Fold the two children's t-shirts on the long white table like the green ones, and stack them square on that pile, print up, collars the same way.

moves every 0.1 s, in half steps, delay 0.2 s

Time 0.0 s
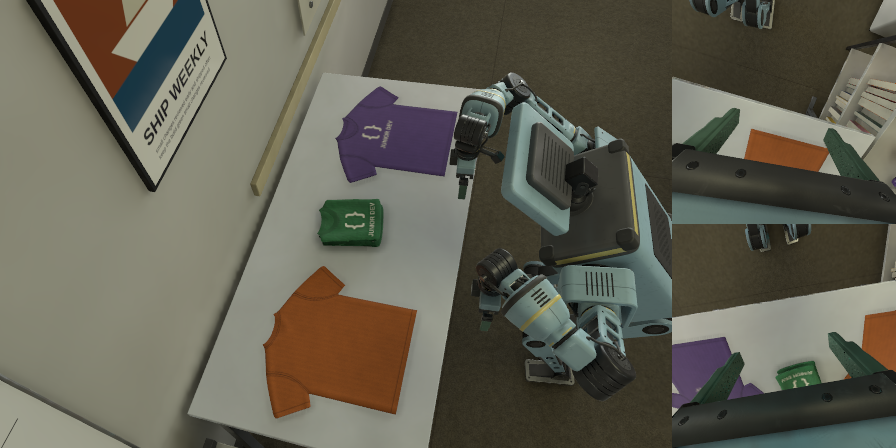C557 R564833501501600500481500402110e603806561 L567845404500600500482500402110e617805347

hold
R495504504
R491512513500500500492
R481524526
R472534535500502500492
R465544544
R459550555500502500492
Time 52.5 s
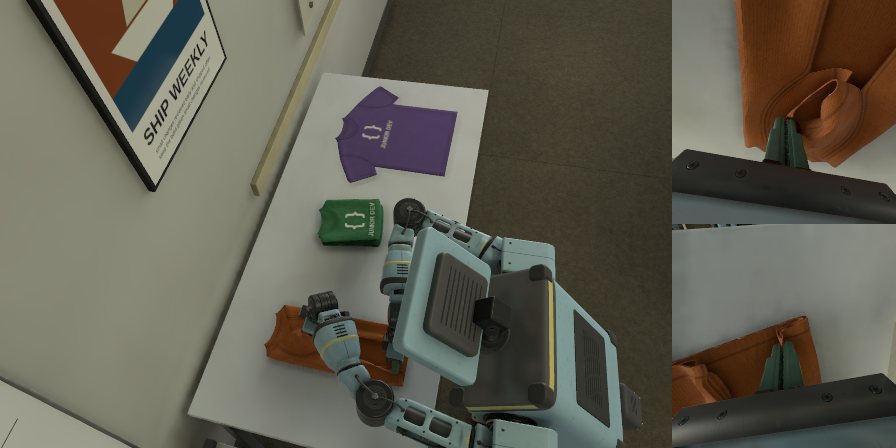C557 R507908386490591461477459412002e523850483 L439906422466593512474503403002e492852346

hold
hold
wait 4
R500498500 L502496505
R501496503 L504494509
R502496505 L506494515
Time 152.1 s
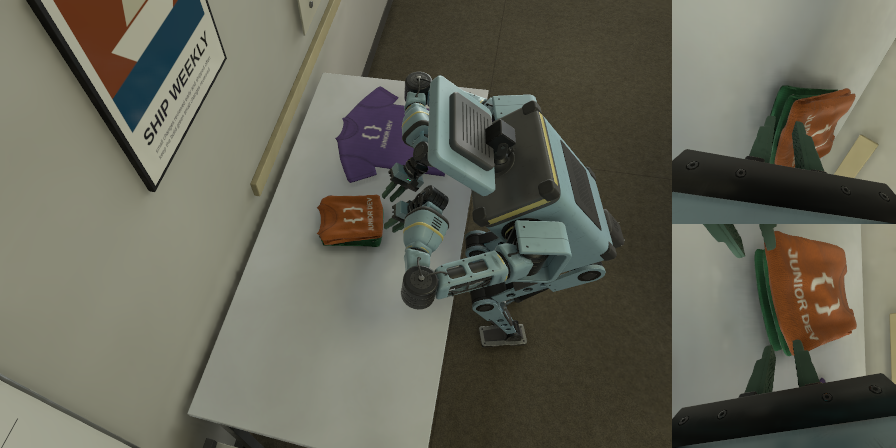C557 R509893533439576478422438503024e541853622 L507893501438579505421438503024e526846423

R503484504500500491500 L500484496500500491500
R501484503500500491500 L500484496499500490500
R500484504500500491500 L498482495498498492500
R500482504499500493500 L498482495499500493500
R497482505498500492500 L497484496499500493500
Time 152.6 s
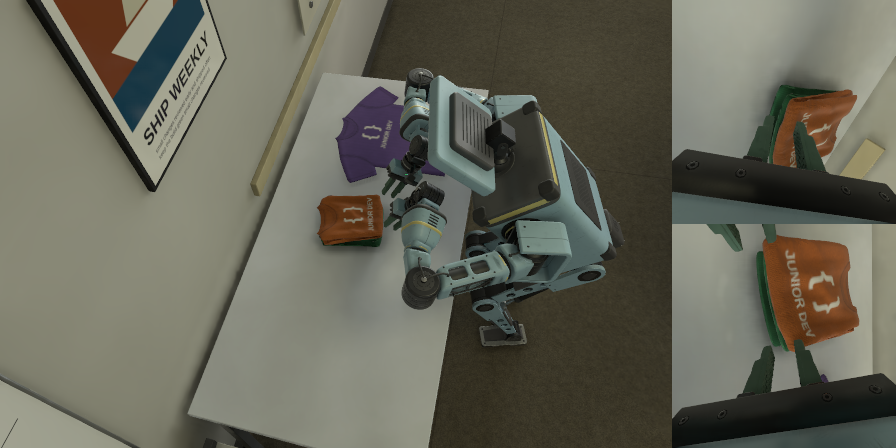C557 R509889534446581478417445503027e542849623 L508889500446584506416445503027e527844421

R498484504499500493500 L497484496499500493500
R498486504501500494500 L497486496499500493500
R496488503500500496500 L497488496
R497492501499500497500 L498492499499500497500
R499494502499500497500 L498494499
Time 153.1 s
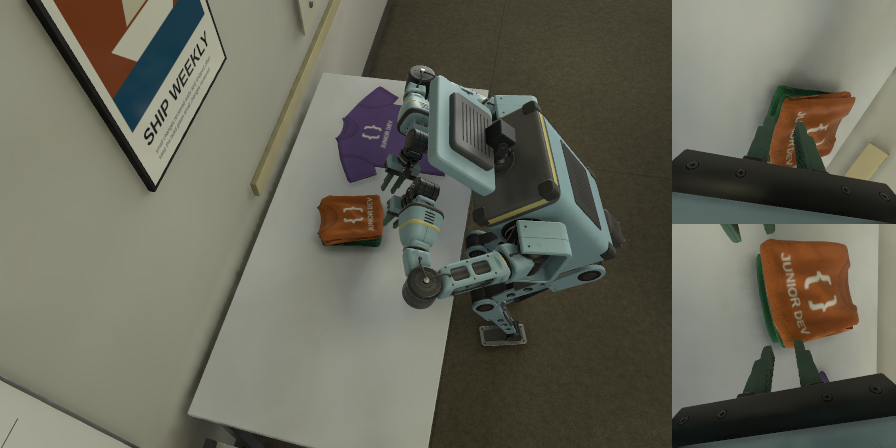C557 R509884535452585478413451503027e542846623 L507884499452588505412452504027e527842420

L498496499501500498500
hold
hold
hold
hold
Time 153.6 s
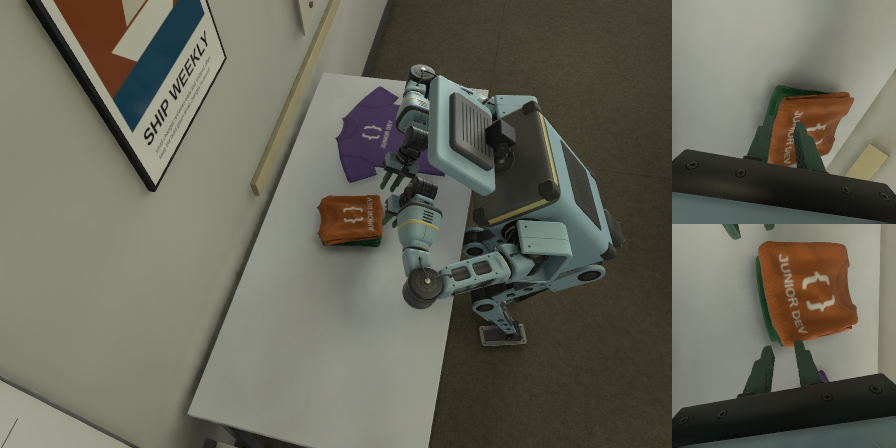C557 R508883536453585477412453503027e542846624 L507883499453588505412453503027e528841419

B500497499
B500492497
B500488495
B499484493
B499480492
L502500501 B499477490
B499474489
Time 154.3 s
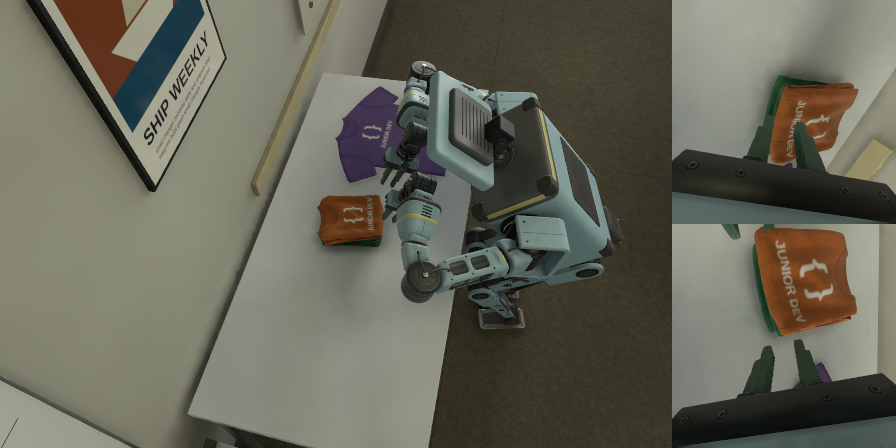C557 R509883543453585478412453504027e545846632 L507883506453588506412453505027e526841428

B499471488
B499469487
B499467486
B499465486
B499463485
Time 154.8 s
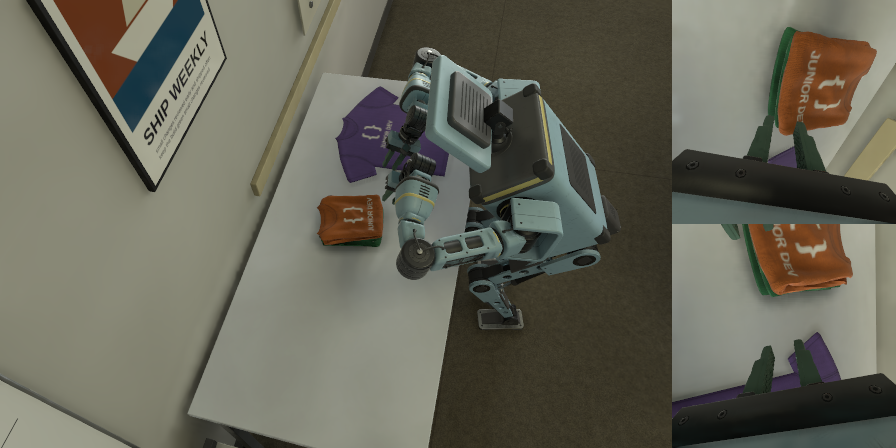C557 R512883562452585480412453508027e551846648 L508883525454588508412453508027e524841445

B499462484
B499462484
B498462484
B498462484
B499463485
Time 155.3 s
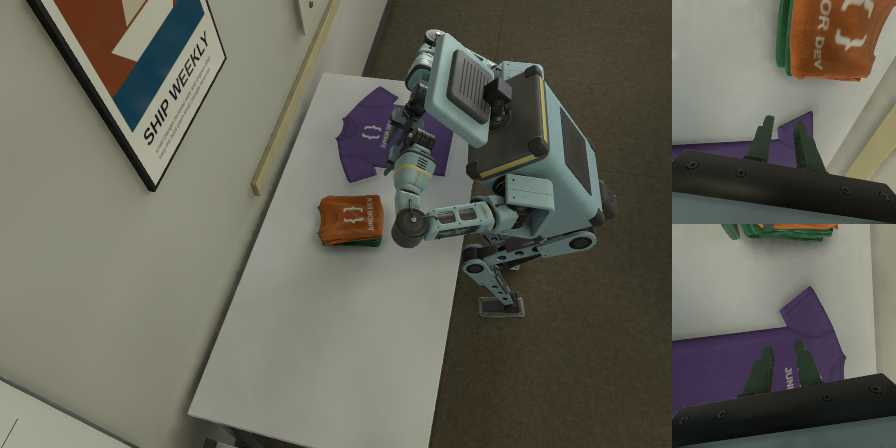C557 R517883591451585483413453514027e563846677 L511883555454588511413453514027e522841476

B499464485
B499466486
B499468487
B499470488
B499473488
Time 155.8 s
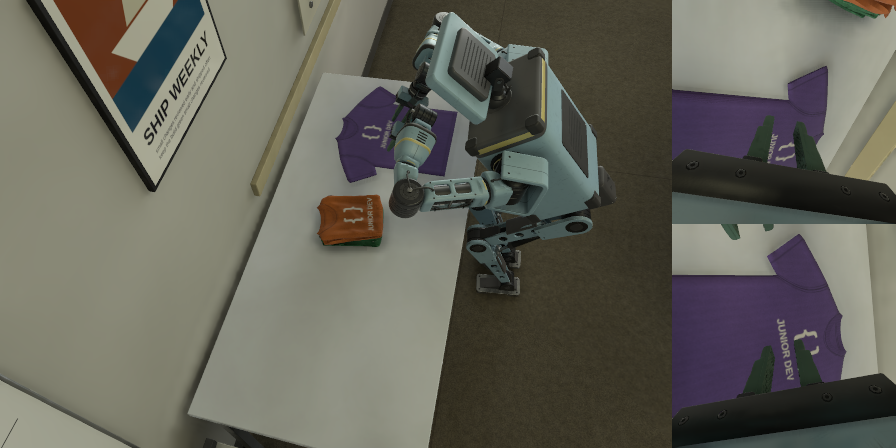C557 R523883615450585486414453518027e572846696 L515883579455588513414453519027e522841497

B499476490
B499479492
B499483493
B500487494
B500491496
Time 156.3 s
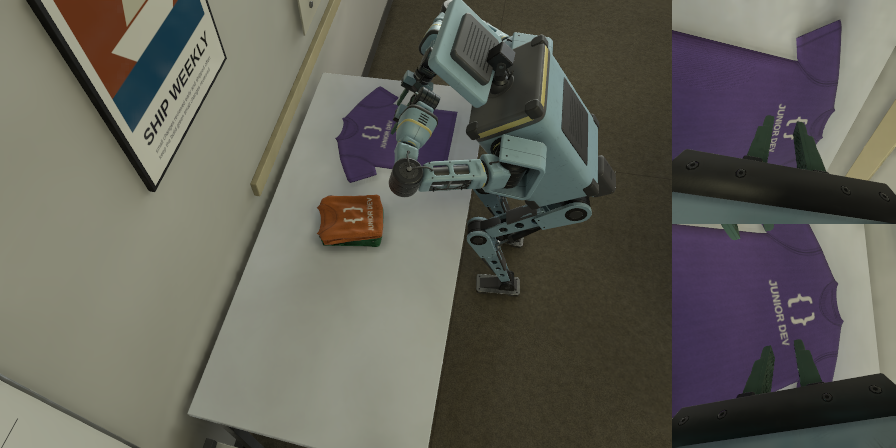C557 R529883635449585488415452522027e582846714 L520883599455588515415453522027e523841518

B500495498
hold
hold
hold
hold
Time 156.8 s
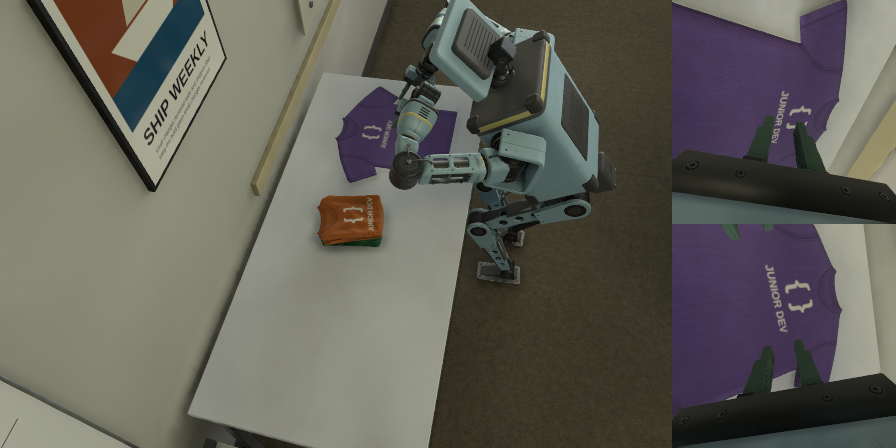C557 R530883639449585488415452523027e583846717 L521883603456588515415453523027e523841521

hold
R492500507501500498500 L489500499499500497500
R481500515501502494500 L475500496498500495500
R467504523504502488500 L458502493498500492500
R457504529505502487500 L446504491497500489500
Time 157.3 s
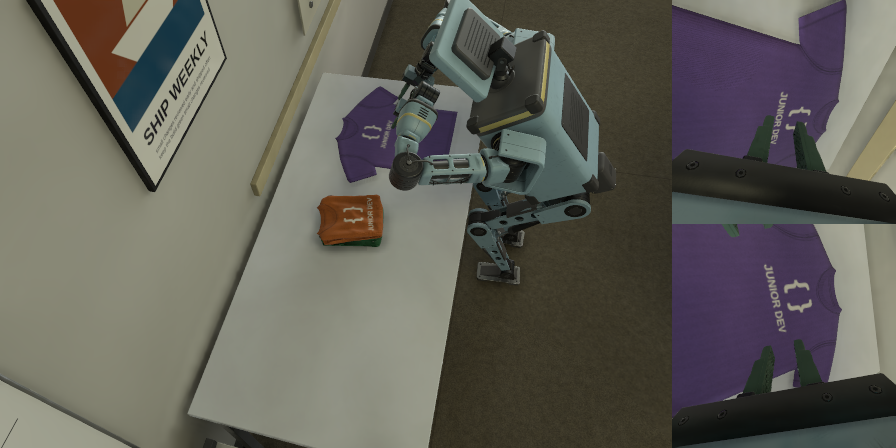C557 R529883640450586489415453523027e583846717 L519883603457589515414454523027e523841521

R448506533504504484500 L435506490499500486500
R443508538506504481500 L430508491497500485500
R442510539506504481500 L429510493497500485500
R442510539506504481500 L429510496497500485500
R443512538506504481500 L431510497497500485500e498504512
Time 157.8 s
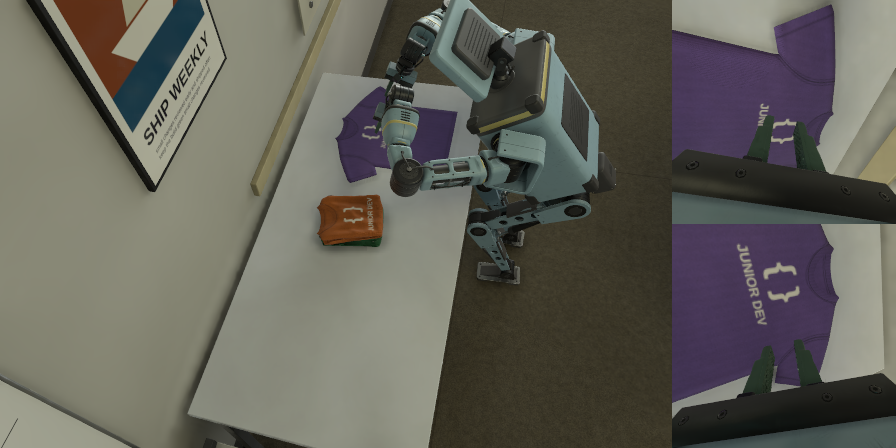C557 R516884648464593494409466523027e580846714 L503884600468594513409466524027e523845517

R442512535505504482500 L432512500497500485500e497502523
R444516536505504482500 L432516500495500484500e495504534
R445520534503502481500 L436522501492500485500
R443528533501502482500 L436528501491498484500
R444534531501502482500 L437534502490498485500
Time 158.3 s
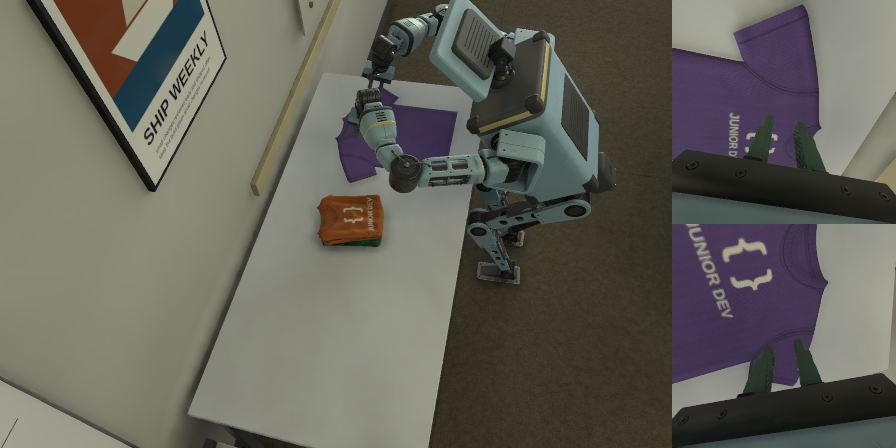C557 R499889659483599500405484525027e570846702 L483889599485599509405484526027e522847525

R451536528501500482500 L444536504491500486500
R458534523500500487500 L450534505492500489500
R468528517500502491500 L461528504493500492500
R477520513501502494500 L475518505494500494500
L487510502
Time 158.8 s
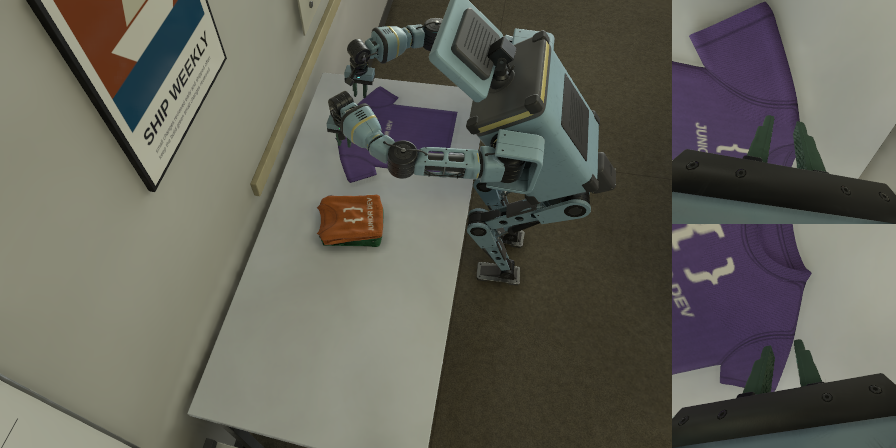C557 R487897665498600500403498526027e562848689 L470897599498600502403498526027e522849539

R496502503500500500500 L496504500500498500500
hold
R500500500
R500502500
R500512500 L500512500
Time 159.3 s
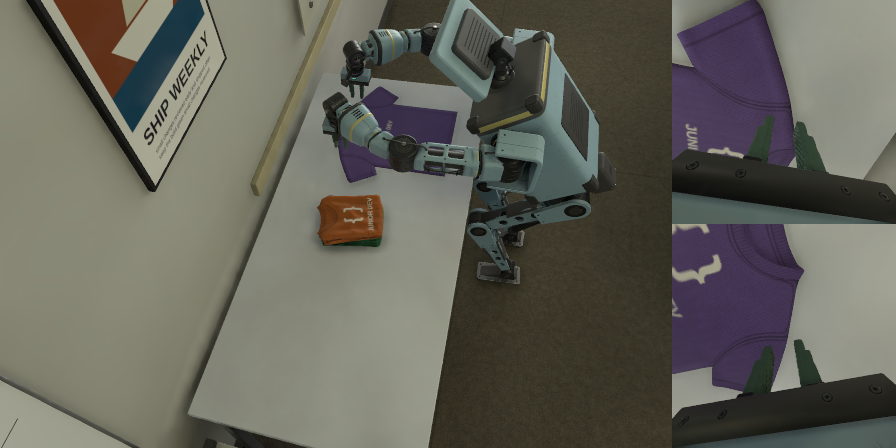C557 R485899666500600500403500526027e560849683 L467899600500600500403500525027e523850546

R501524498 L503524499
R501532498 L503532499
R503534499 L500532500
R503534499500498500500 L500532500
R501528498 L501528498
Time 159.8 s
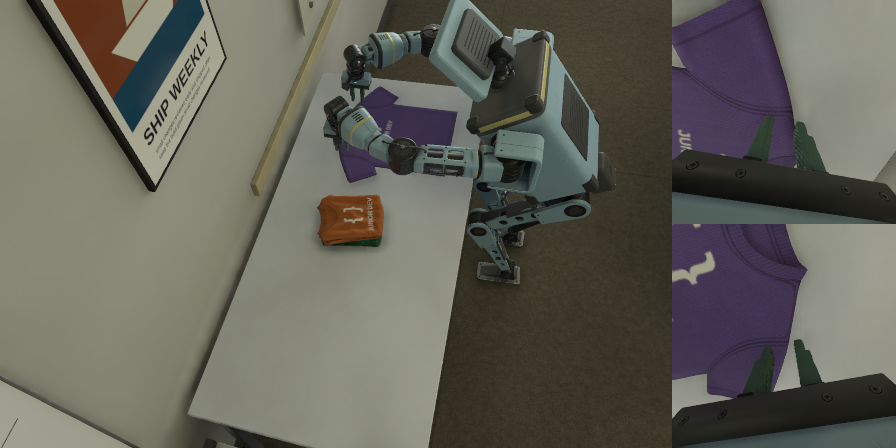C557 R485905666500600500403500526027e560853684 L468905599500600500403500525027e522854545

R501516498 L501516498
R500506500
hold
hold
L500502500
R500502500 L500504500
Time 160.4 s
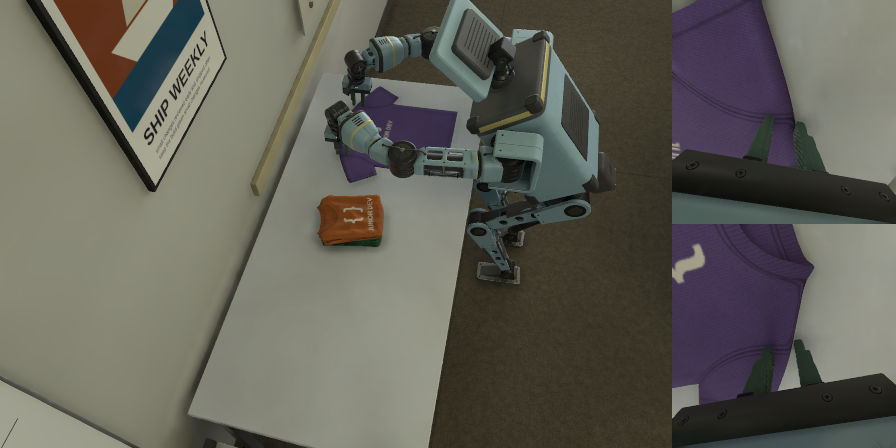C557 R486910666500600500403500525027e560855685 L468909599500600500403500525027e522856545

R500504500 L500506500
R500506500 L500506500
R500506500 L500506500
R500506500 L500506500
R500506500 L500506500
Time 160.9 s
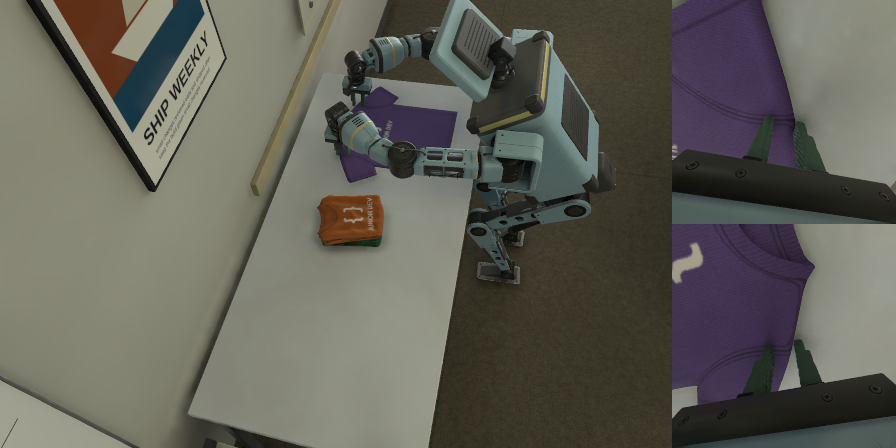C557 R486911666500600500403500525027e560855685 L468911599500600500403500525027e522857545

R500508500 L500508500
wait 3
R502508501 L502508501
R503508499500500500494 L503508499500502500494
R503508499 L504508497
R503508499500500500496 L503508499500500500496
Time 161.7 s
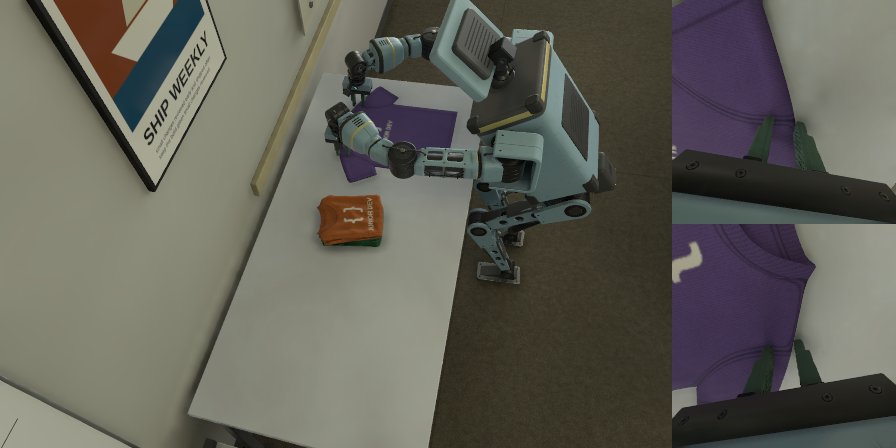C557 R486911666500600500403500525021e560856685 L468911599500600500403500526021e522857545

R504508500 L503508499
R504508500500500500496 L503508499500500500495
R505508498 L505508498
R504508497501500498496 L505508498500500500497
R504508497
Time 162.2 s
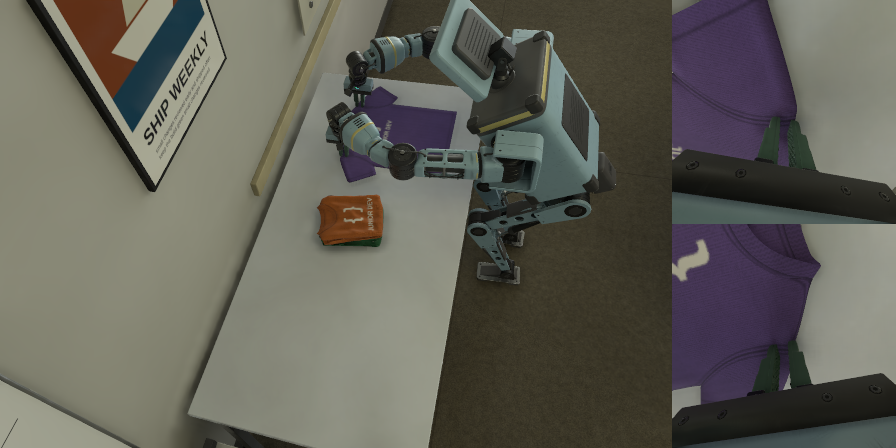C557 R487911665499600500403499525012e561856686 L469911599500600500403500526012e522857543

R503508499500500500497 L503508499500500500497
R504508500 L505508498
R504508500
L503508499
hold
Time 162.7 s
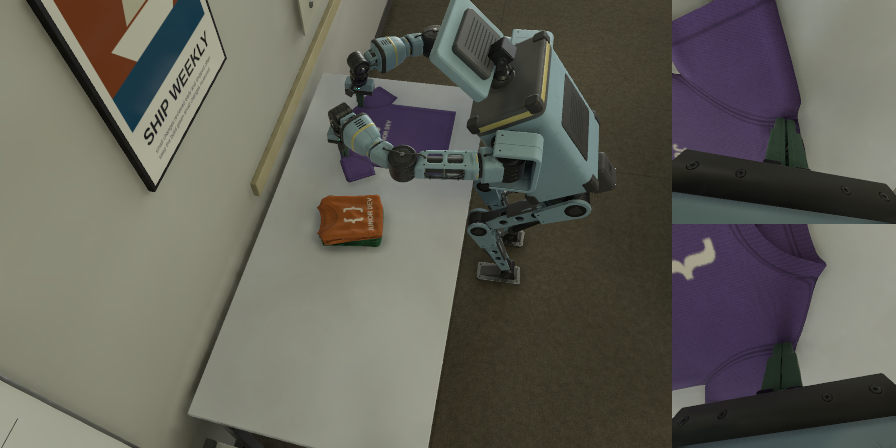C557 R488911665499600500403499525000e561856688 L470911599499600500403499526001e522857541

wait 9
R500510500
hold
R502508501
L500510500
hold
R500508500
L500508500
R500510500
hold
R500508500
hold
hold
hold
hold
hold
R500510500
hold
R500508500 L500510500
hold
hold
L501508498
R500510500
L500508500
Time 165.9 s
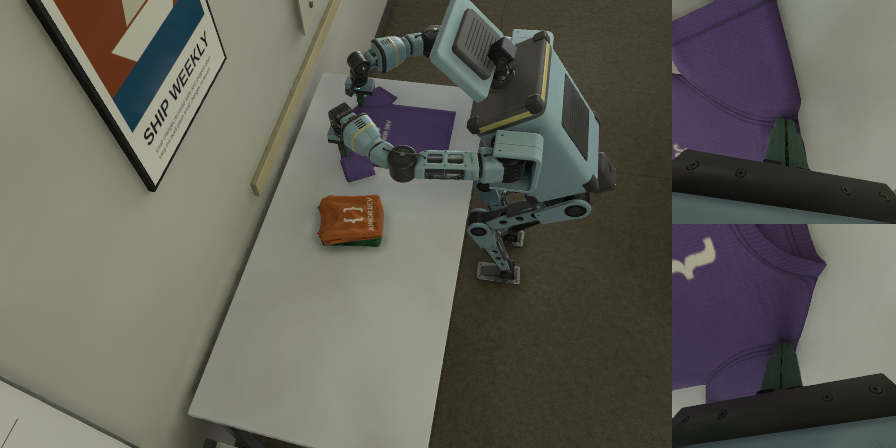C557 R488911665499600500403499525000e561856688 L470911599499600500403499526001e522857541

R500508500
hold
L500510500
hold
L500508500
hold
R500510500
hold
R500508500
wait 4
R500510500
hold
R500508500
hold
L500510500
hold
L500508500
hold
hold
R500502500 L500502500
R500494500 L500494500498500499500
R500484500499502497500 L500482500
R500474500499500497506 L500472500500498500506
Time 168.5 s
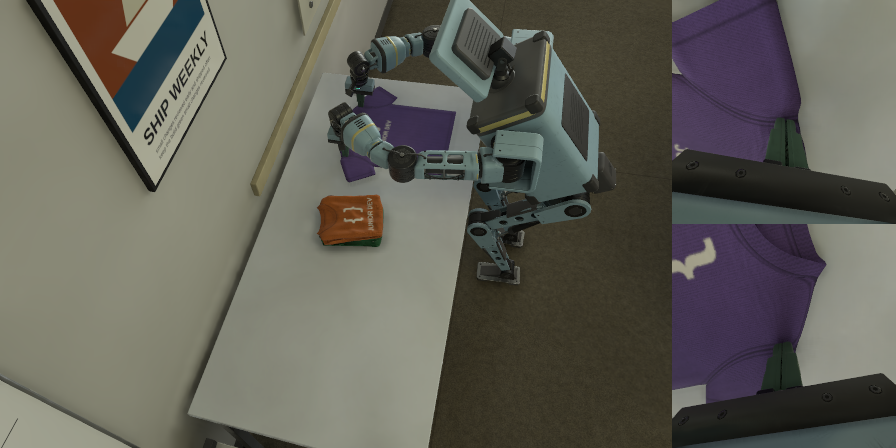C557 R488911665500600500403500525000e561856688 L470911599500600500403500526001e522857541

R500472500500494500500 L501472498500494500500
R502476501500490500507 L501478498500488500505
R504480500500484500500 L503480499500482500500
R505480498500478500506 L505480498501478498507
R508480498500474500500 L508480498501474498500
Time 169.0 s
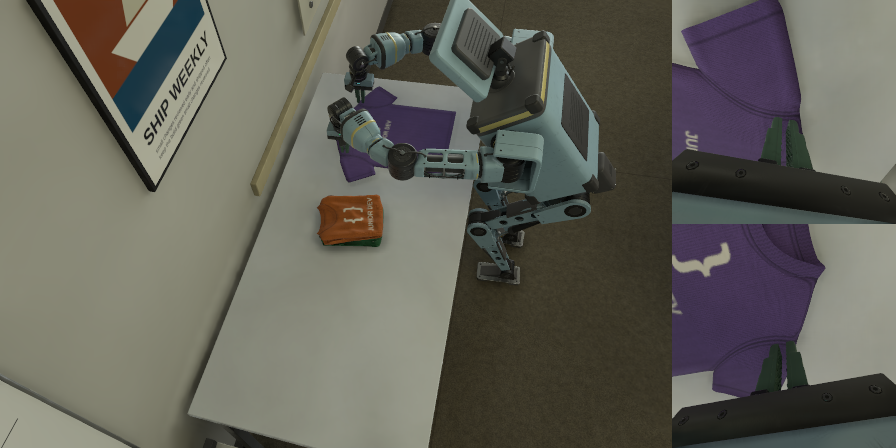C557 R488904665501600500402501518008e561852688 L471904598500600500402500517008e522854541

R509482496500472500506 L510482499500472500506
R511488497500470500500 L513488498498472499500
R512492495500470500500 L514492496498472499500
R511494497500472500500 L512494495500472500500
R512494495500472500503 L512496495500472500500
